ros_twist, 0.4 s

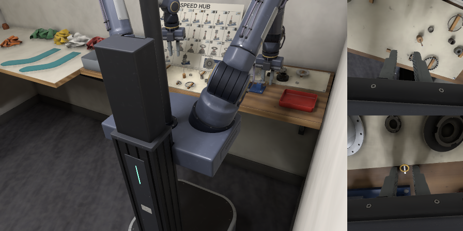R 486 -228 855, 1 0 -100, 0 -100 0, 24. L 384 197 977, 0 0 -100, 25 -97 0, 27. Base. Camera -661 -476 1501, 67 46 -58, 51 -86 -9

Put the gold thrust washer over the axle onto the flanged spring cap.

right_twist: {linear: {x: 0.000, y: 0.000, z: 0.000}, angular: {x: 0.00, y: 0.01, z: 0.00}}
right_gripper: {position: 0.012}
left_twist: {linear: {x: 0.000, y: 0.000, z: 0.000}, angular: {x: 0.00, y: 0.00, z: 0.00}}
left_gripper: {position: 0.027}
cmd_vel: {linear: {x: 0.000, y: 0.000}, angular: {z: 0.000}}
